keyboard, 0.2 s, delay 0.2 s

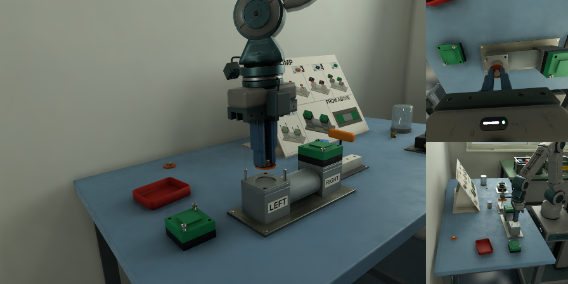R 77 164 481, 1 100 1, 82 -1 57, 13. Base. Camera 275, -2 26 96, 100 6 0

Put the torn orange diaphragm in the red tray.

> a3 r6 w2 q1 x13
